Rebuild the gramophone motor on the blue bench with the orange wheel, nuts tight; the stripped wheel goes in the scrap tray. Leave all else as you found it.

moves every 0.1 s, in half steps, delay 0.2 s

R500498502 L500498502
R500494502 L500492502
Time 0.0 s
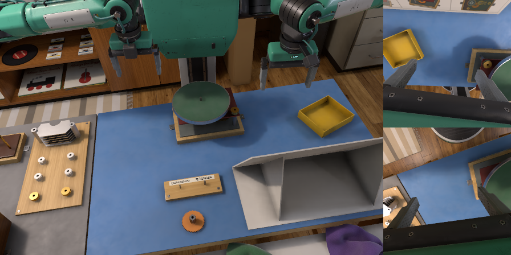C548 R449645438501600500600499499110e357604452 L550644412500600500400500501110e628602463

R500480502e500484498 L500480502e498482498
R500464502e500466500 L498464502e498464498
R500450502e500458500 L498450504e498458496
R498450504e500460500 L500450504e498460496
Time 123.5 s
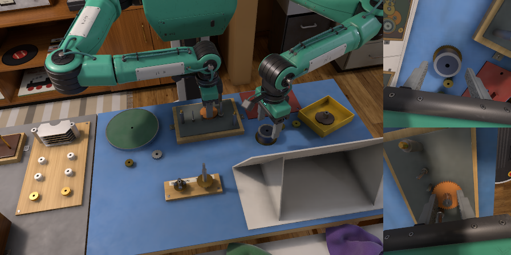C548 R499683431500600501488499599036e407622417 L542681407501600500463500593070e620624459

R498440500500500500497e498462500 L500528504e498512500
R497422490 L500518502e500504500
R497414475 L498506500500500500460
R495418445 L498500502500500500460
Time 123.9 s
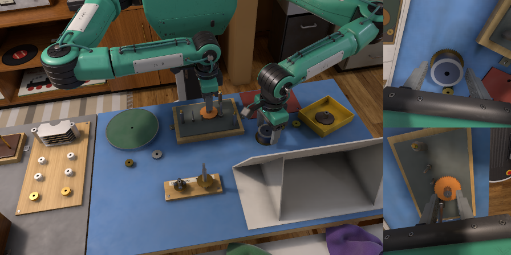C548 R499674431501600500488500599033e407617417 L542689407501600500463500593070e619628460

R492432416 L498498502500500500460
R489456392 L500500502500500500490
R489480380 L500500502500500500490
R489494376e508496499 L500500502500500500490
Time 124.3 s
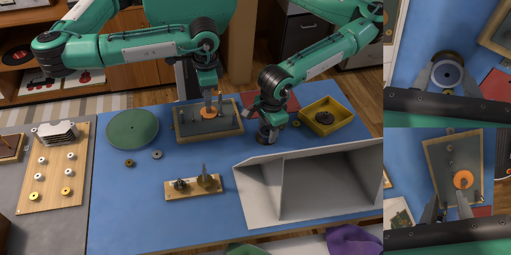C548 R498657417501600501487499599033e405609417 L542689407501600500463500593052e619628460

R489500374
R489500374
R491502380
R491504394
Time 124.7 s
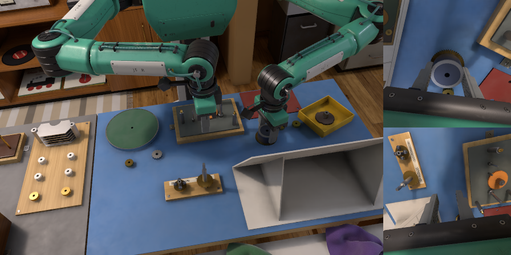C548 R496656389501600501488499599033e406608417 L542689407500600500463500593052e619628460

R492512416e541504493
R495532447e529510496
R499552476
R499560494
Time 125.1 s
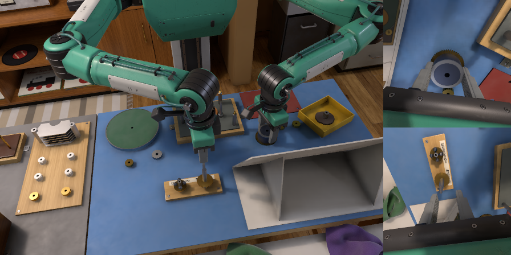C548 R494658368501600501488499599033e413609416 L542689407500600500463500593052e619628460

R498552500
R498536504
R500518502
R500506502
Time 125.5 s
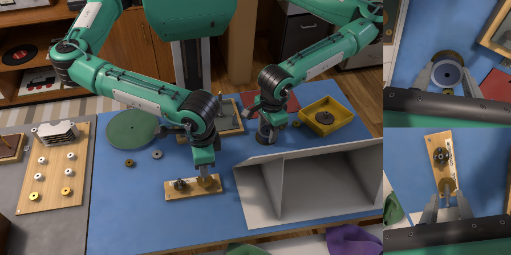C548 R494670366501600500488500599033e414615416 L542689407500600500463500593052e620628460

hold
hold
R500504502 L498494502
R500512502 L498484502
R500524504 L498460500
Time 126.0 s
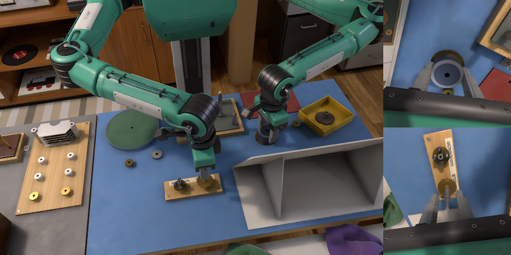C548 R494671366501600500488500599033e414616416 L542689407500600500463500593052e620628460

R500532504 L496436501
R500534504500500500500 L483414510
R498528502 L467406520
R498516502 L439408533e470458468
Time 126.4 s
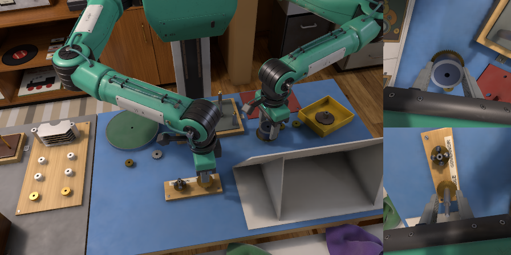C548 R494676366501600500488500599033e414619416 L542682407500600500463500593052e620625459

R498504502500500500468 L414418546e455460456
L396440556e444474449
L392464559e436484448
L405482553e437492452
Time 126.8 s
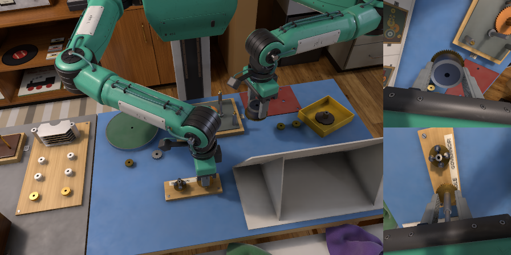C548 R494681366501600500488500599018e415621416 L531664414501600500463501593052e614617454

Re504498500 L424494543e448498463
L452508528500500502500e465508477
L476518515e485512490
L493516505e496508498
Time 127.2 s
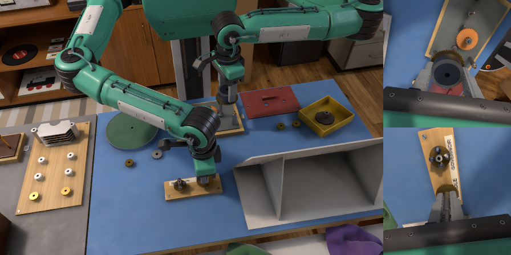C548 R494681366501600500488500599011e415620416 L511660425501600500463501593052e601614444

L498512504
L500506502
L500500502
hold
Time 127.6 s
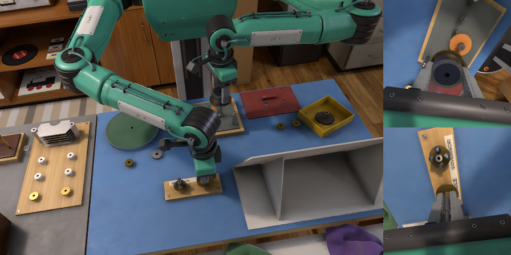C548 R494681366500600500488500599011e415621416 L508664427500600500463500593052e599616443

hold
hold
hold
R501498504 L502496502
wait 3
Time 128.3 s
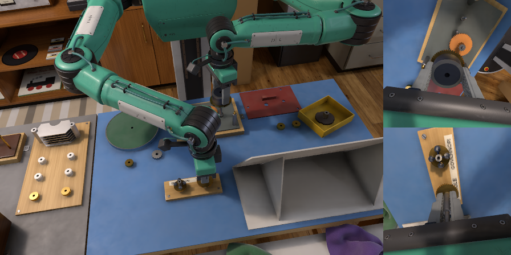C548 R494681366500600500488500599011e415621416 L508664427500600500463500593052e599616443

L498502504
L498508504
L500510504
L500506504
L500502502
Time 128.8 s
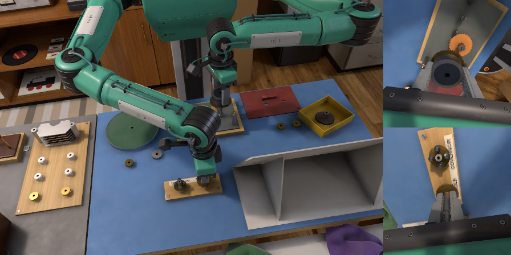C548 R494681366500600500488500599011e415621416 L508665427500600500463500593052e599617443

hold
hold
hold
L500500502
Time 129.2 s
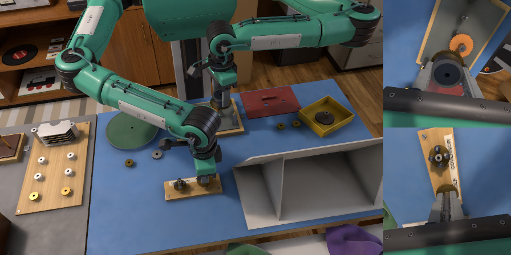C548 R494681366500600500488500599011e415621416 L508667427500600500463500593052e600618443

L500506502
L500520502
L500530502
L500536502
L500536502
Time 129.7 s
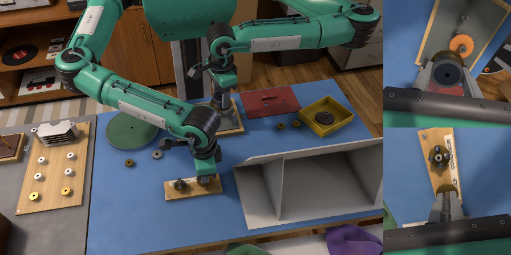C548 R494681366500600500488500599011e415621416 L508671427500600500463500593052e600621443

L500530502
L500524504
L500514504
L500504502
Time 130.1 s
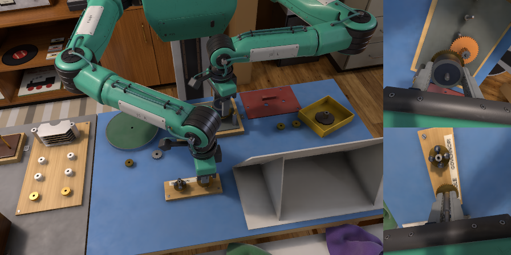C548 R494681366500600500488500599011e415620416 L508678427500600500463500593052e600624444

hold
L500502502
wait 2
L500504502500502500519
hold
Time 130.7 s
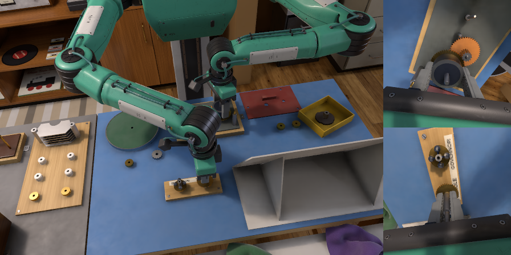C548 R494681366500600500488500599011e415621416 L508680427500600500463500593052e600625444

L500504502500500500500
hold
R500496504 L500496502
R500490504 L500490502
R500474502 L500474502
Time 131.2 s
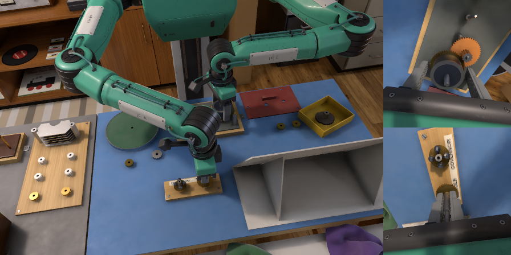C548 R494681366500600500488500599011e415621416 L508680427500600500464500593071e600626444

R502454502 L500454502
R501438508 L500438504
R500432516e496466500 L500432504e500484498
R496442534e486466502 L507440507500502500460e506464503
